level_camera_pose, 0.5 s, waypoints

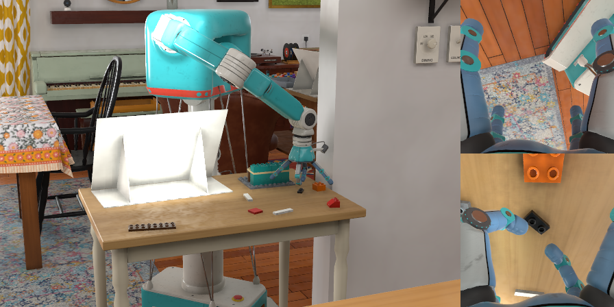R 227 569 1984, 0 100 -1, -32 -1 -95, 30, tips 0 -22 111, 96 0 109, 0 21 111, -96 0 109. L -78 863 2734, 5 100 -6, 78 -8 -62, 126, tips 0 73 123, 73 0 123, 0 -73 123, -73 0 123. Base. Camera 1339, 0 23 97, 100 0 0
R557642746500600499468499405030t500500500i500500500m500500500r500500500 L481716934505600494578492438126t500500500i500500500m500500500r500500500 B500500500

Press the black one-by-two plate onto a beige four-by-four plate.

R557649746500600499469499405030i499500500 L481716934505600494578493438126
